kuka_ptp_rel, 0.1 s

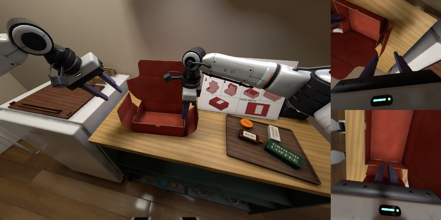R joints 92 22 -89 80 -88 92 -24, 520 -92 77, 1 0 -100, 99 -14 1, 14. L joints 86 57 -66 104 85 -82 68, 548 230 183, 41 -26 -87, -29 87 -40, 60. Torso joints 285. Base. Head 0 43. Camera 151 0 459, 73 0 -69, 0 -100 0

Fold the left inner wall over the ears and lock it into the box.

R: GRIP(16.0)
L: PTP_REL {A1 -1.62, A2 2.25, A3 0.34, A4 1.04, A5 -0.34, A6 2.77, A7 -4.68}
